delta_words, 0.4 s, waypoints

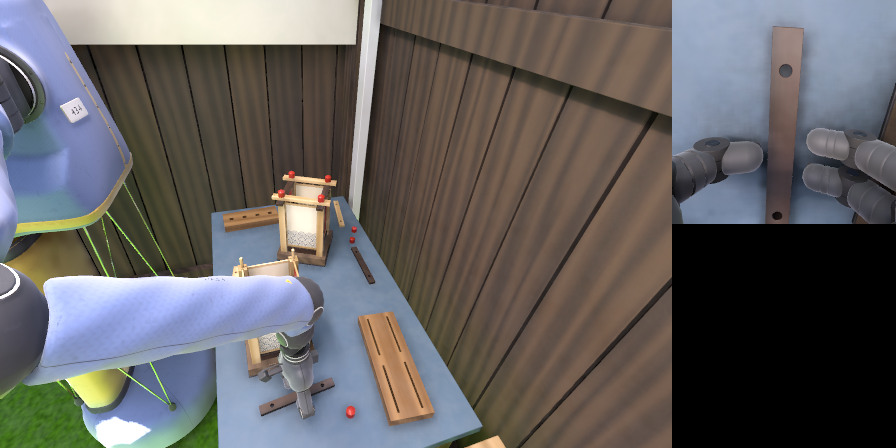R -56 834 412, 0 100 0, -40 0 92, 32, tips 0 -28 159, 15 27 160, -15 26 160. Base. Camera 1626, 3 60 80, 100 -5 0

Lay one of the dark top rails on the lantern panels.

R down 2 tipaway 0 close 1t500500500i500500500m500500500 B500500500
